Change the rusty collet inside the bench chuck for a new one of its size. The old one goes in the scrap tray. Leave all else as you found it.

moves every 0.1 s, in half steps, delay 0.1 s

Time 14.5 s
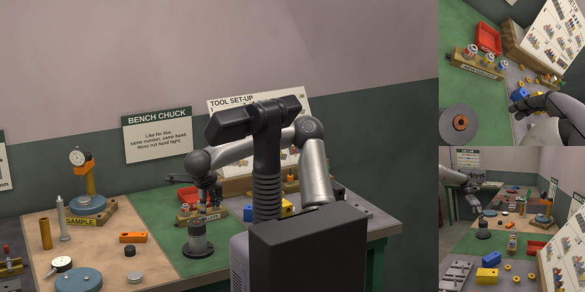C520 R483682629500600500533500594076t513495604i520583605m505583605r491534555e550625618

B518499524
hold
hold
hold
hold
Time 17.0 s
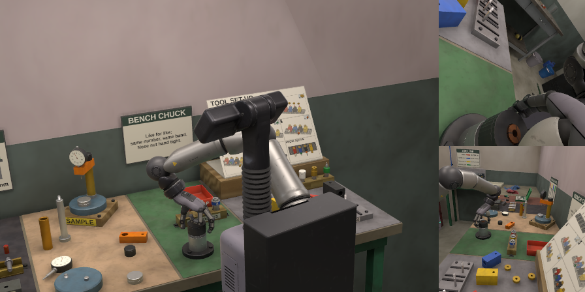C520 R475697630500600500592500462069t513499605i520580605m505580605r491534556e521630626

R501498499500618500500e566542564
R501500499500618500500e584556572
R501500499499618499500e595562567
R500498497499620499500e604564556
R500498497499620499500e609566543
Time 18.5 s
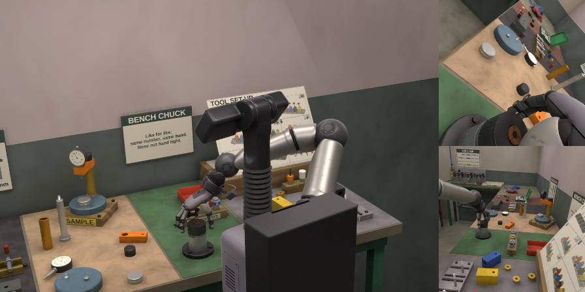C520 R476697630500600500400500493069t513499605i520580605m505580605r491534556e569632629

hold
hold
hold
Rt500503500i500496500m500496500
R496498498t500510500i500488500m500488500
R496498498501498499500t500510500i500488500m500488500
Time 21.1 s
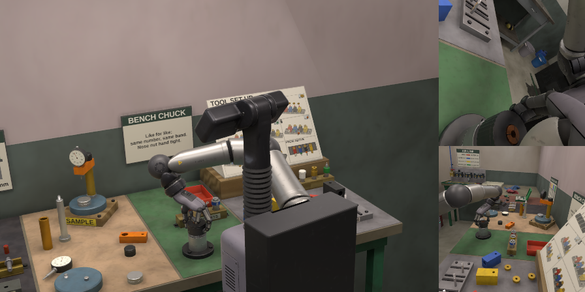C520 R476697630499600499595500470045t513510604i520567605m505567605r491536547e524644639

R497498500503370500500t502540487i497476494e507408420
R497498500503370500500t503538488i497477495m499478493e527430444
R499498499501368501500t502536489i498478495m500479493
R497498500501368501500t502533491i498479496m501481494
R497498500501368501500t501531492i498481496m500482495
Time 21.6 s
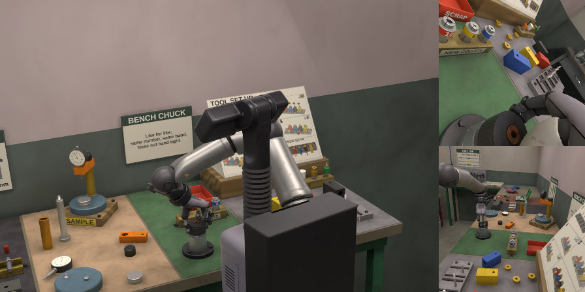C520 R476697630500600500575500566044t512511604i520567605m505567605r491536547e527627625

R499498499501368501500t501529493m500483495
R497498497501368501500t502528494i499483497m500484496
R497498497500370500500
R497498497500370500500t502528494i499484497
R499498496500370500500t503528494m500485496
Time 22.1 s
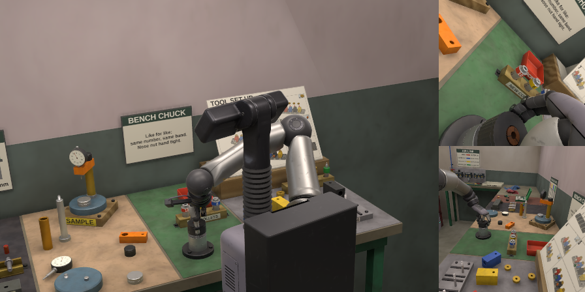C520 R475696630500600500482500598045t511510605i520567605m505567605r491536547e548629632

R499498496500370500500t503529494i498484497m500484496
R499498496500372500500t504532492i498482497m500483495
R499498496500376500500t504534491i498481496m500482494e564584525
R500498497501390501500
R499498499501408501500
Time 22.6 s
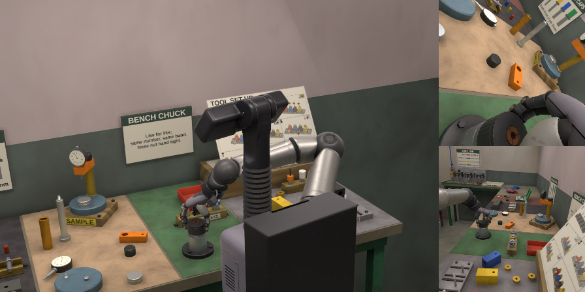C520 R475696630500600500407501536045t511509604i520566605m505567605r491536547e570646639

R499498499500440500500
hold
hold
hold
hold
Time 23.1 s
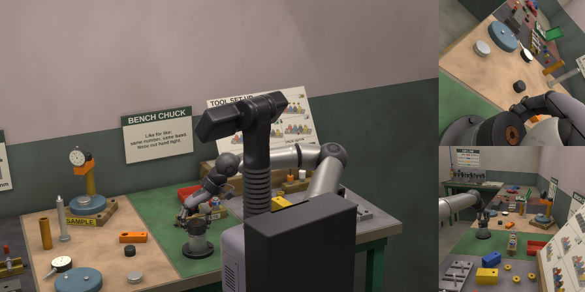C520 R475696630500600500400500494045t513509605i520566605m506566605r491536547e572653642

Rt501520497i499490499m500490498
R500498497500506500500t500502500i500499500m500499500
R500498497500530500500t500499500i500501500m500501500
R500498497501558499500t500498500i500502500m500502500
R500500497501586499500t501497500i500503500m500503500
R500500497501606499500t501494500i500507500m500506500r500499502e464442485
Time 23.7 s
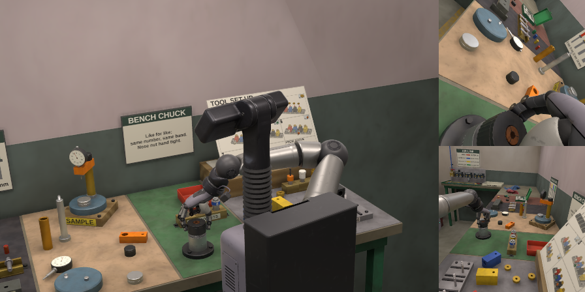C520 R476696630501600500401501517050t512507605i521569606m506569606r491536547e572651641

R499500499501620501500t500493499i499511499m500510499r500499504
R496498498501626501500t500495500i499507500m500508500r500499504
R496498498501630501500t500498500i499503500m500503500r500499505
R497498500501632501500i500499500r500499504
R499498499501632501500t500501500r500499504
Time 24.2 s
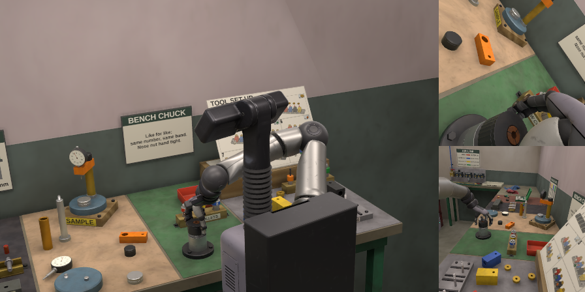C520 R476696630501600500457501590066t513500604i520578605m506578605r492534553e557635636

R499498499501632501500r500500502
R499498499501632501500
R499498499501632499500
R499500499501630499500
R500500497501630499500e430498469
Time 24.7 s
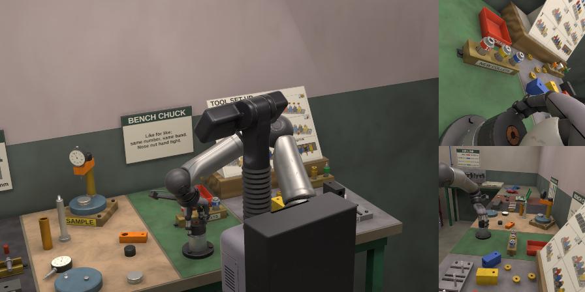C520 R475696630500600500557500582064t513501604i520577605m506578605r492534555e533627627

R499500499501630501500
R499498499501630501500
R499498499500630500500
R500498500500630500500
R501500499500630500500
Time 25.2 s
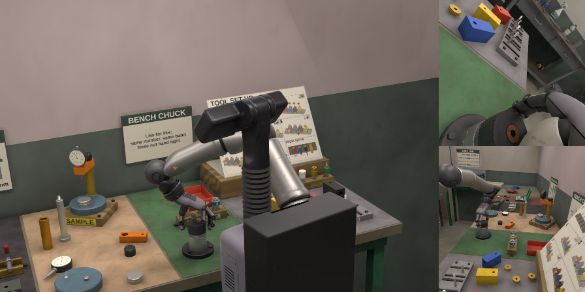C520 R475696630500600500600500492064t513501604i520577605m506578605r492534555e521628624

R500500497500630500500e535526544
R500500497500630500500e563542567
R500500500500630500500e587554578
R501498501500630500500e602558571
R501498499500632500500e616560559
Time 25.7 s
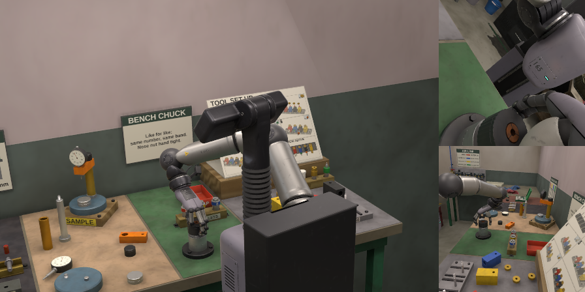C520 R475697630500600501545501410064t513501604i520577605m506578605r492534555e530636635

R502498496500632500500e620562546
R500498497500632500500e619548525
R500496497499630501500
R500496497499630501500
R499498496499632501500
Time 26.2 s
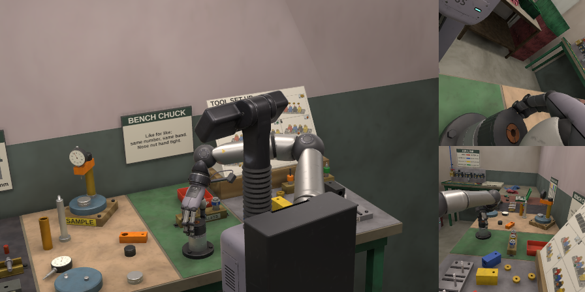C520 R476696631500600501445501416064t513501604i520577605m506578605r492534555e556646643

R497498497499630501500
R497498497499616501500
R497498497499596501500e507408414
R497498497499562501500
R499498499500532500500
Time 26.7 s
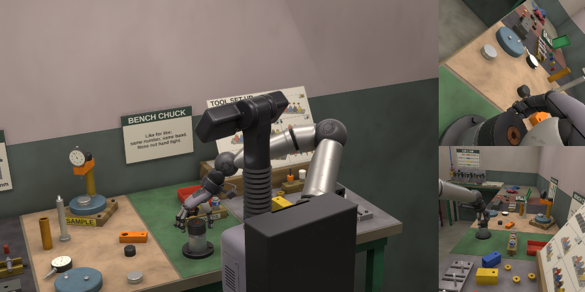C520 R476697630500600500400500491064t513501604i520577605m506578605r492534555e569632629

R499498501500510500500
hold
hold
R499498499500498500500t500503500i500497500m499498500
R497498497500492500500t500511500i500489500m499489500
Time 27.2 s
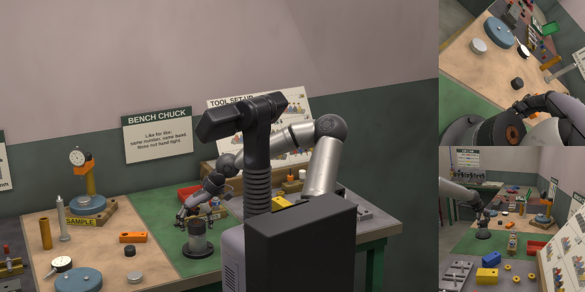C520 R476696630500600500400500499064t513501604i520577605m506578605r492534555e568627624

R497498497500470500500t500512500i500487500m500488500
R499500499500442500500t500512500i500489500m500488500
R500500500500410500500t500504500i499500500m500500499
R499500501500386500500t500521497i499493499m500494498r500500498
R499500501500374500500t501537490i498484497m500485495
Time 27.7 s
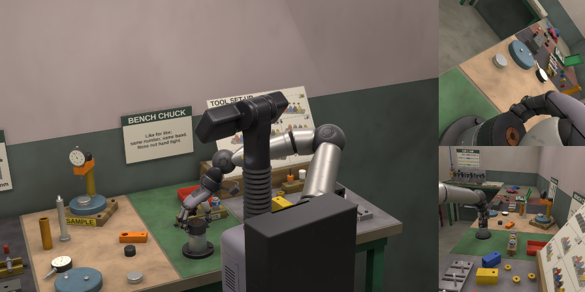C520 R476696630500600501409501459048t514509605i520568605m505569605r492534555e569637633

R497500500500370500500t502542485i498478495m500481494r500500497
R497500497500368500500t502540486m500480494
R497498497499366499500t502543483i497474493m500476492r500500498
R496498496499366499500r500500498
R497500497499368499500t501541484i498475494m500477493r500500498
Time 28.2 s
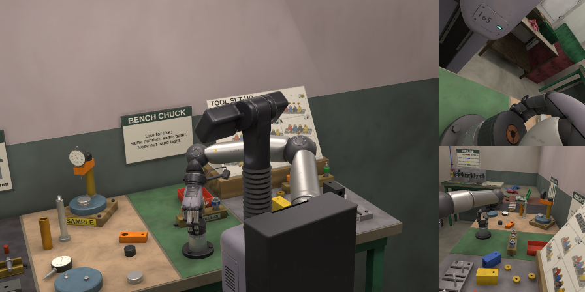C520 R476696630500600501488501401044t515512605i520568605m505568605r492534552e551648644

R497500497500368500500t500538487i498477495m500480494r500500498
R497498497500368500500t500534489i498481496m500482495r500501498
R497498497501368499500t500530491i498483497m500484496r500501498e423488476
R496500496501368499500t499528493m500485496r500501498e436458461
R496498496501368499500t499526494i498484498m500486497e451428442
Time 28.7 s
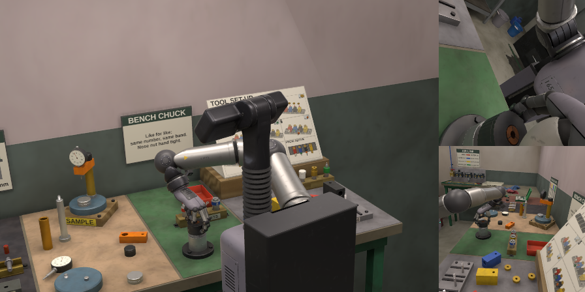C520 R476696630499600500580500439044t514511605i521568605m505568605r492535549e529649643

R497498497501368499500r500501499e467412430
R497498497503368500500t499527494r500501499e486406420
R497498497503368500500t500531492i498481497m501483496e504408419
R500500497503368500500t500535489i498479495m501481494e525432441
R499500499501368499500t501537488i497477495m500479494
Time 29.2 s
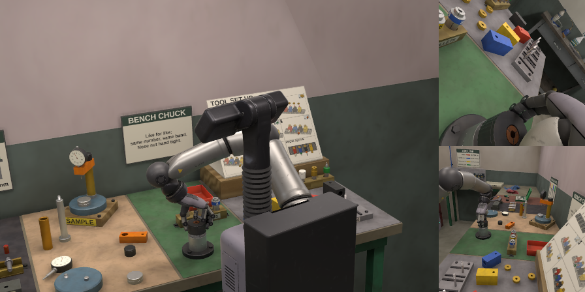C520 R475696630499600499593501538044t513512605i521568606m505569605r491536547e523631628

R499500499501368499500i497478495
R499498499501368501500i497479495m500480494
R500500497501368501500t502536489i497480496
R500500497500368500500t503534490i497481496m500482495
R499500499500368500500t503533490i497482496m500483495
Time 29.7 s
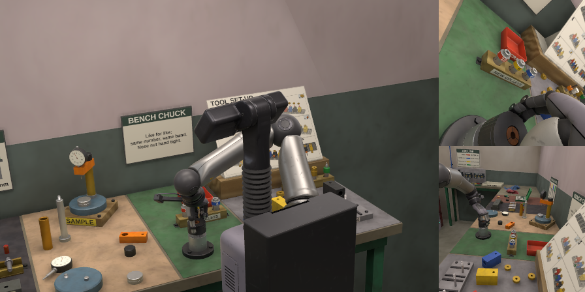C520 R475696630500600500514500599044t512511605i521567605m505568605r491536547e538627628

R499500499500368500500t503531492i498483497m500483496
R500500497500368500500m500484496
R500500497501370499500
R499500499501372499500t502530492
R499500499501374501500e564584525
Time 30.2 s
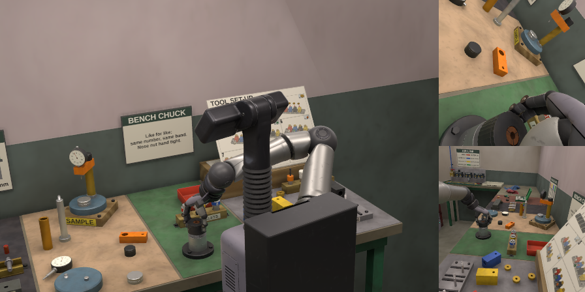C520 R475696630501600500422501562044t512511605i521567605m505568605r491536547e564639637

R499500499501388501500
R497498500501408501500t503532492
R497498500500442500500
R497498500500472500500
hold
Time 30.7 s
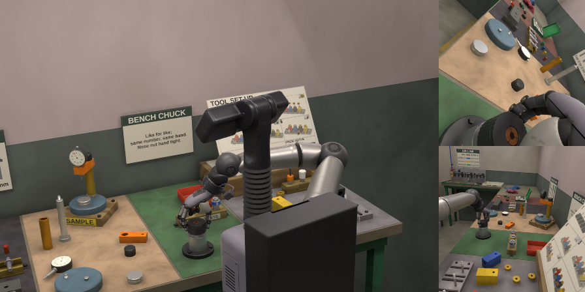C520 R476696630500600500400500496044t513510605i521567605m505567605r491536547e572653641

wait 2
Rt500519497i498491499m500492498
R499500499500506500500t500502500i500499500m500499500
R499500499500530500500t500499500i500501500m500501500
R499500499500558500500t500498500i500503500m500503500
R499500499500588500500t501497500i500504500m500504500e486456485
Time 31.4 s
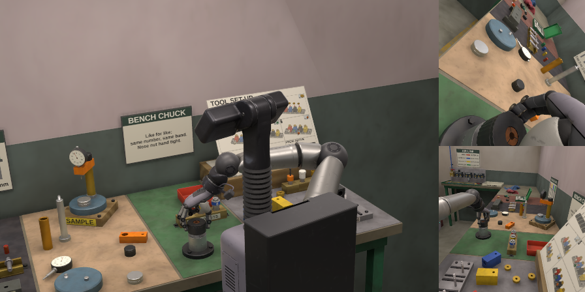C520 R475696630500600500400500500048t513508605i521568605m505568605r491536547e572652641

R499500499500608500500t501493499i500507500m500507500r500499502
R499498499500622500500t500492500i500508500m500508500r500499504
R497498500501630501500t499495500i499505500m501505500r500499504
R499498499501632501500r500499505e391422468
R497498500503632500500t500501500r500499504
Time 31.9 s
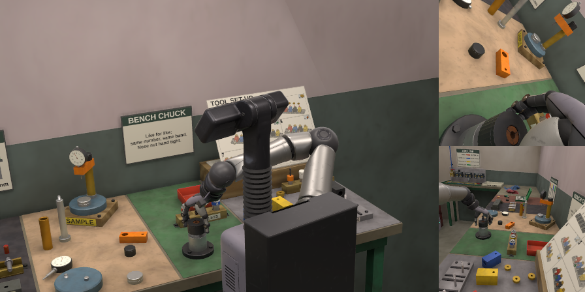C520 R476696630501600499433501574065t513500605i521577605m505577605r492535550e562638637

R499498499501632501500t500501500r500499504
R499498499501632501500
R499498499501632501500
R499498499501632499500
R499500499501630499500e419498469
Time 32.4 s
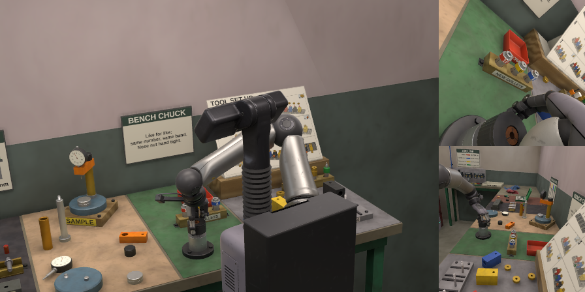C520 R475696630499600500531500595064t513501605i520577605m506577605r492534555e537627628

R499500499500630500500e430498467
R499500499500630500500
R500498497500630500500
R500500497500630500500
R499500499500630500500
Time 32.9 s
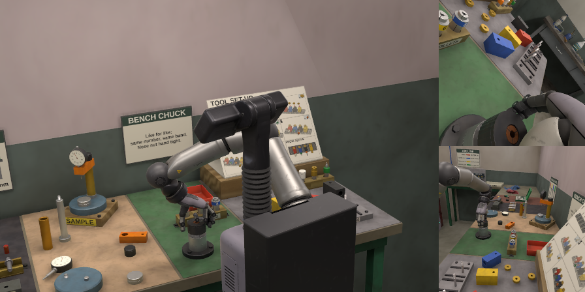C520 R475696630500600500598500521064t513501605i520577605m506577605r492534555e522627623

R499500499500630500500e512518527
R499498499500630500500e538528549
R501498499500630500500e567542569
R503498500500630500500e588554576
R501498499500630500500e604560570
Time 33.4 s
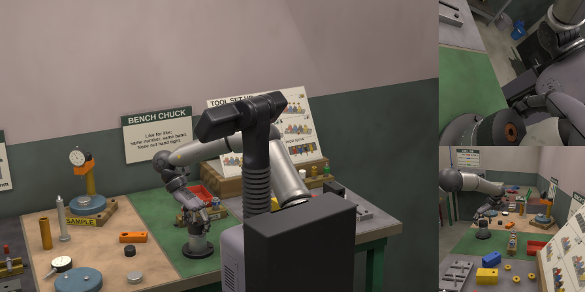C520 R475696630499600500568501427064t513501605i520577605m506577605r492534555e526633631

R501498499499632499500e614560557
R500498497499632499500e620562543
R500498497499632499500e618544521
R500498497500630500500
R500498497500630500500
